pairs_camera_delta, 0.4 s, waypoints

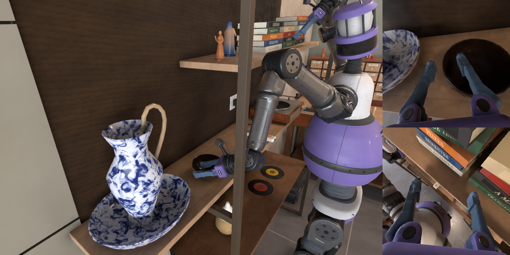R 528 -456 1096, -64 73 22, 14 -17 97, 100. L 38 160 858, -76 25 60, 47 -42 78, 45. Camera 1573, -4 -91 -40

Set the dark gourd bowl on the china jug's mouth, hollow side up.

R: position x=+0 y=+0 z=+0 | L: position x=+0 y=+0 z=+0 grip=-43
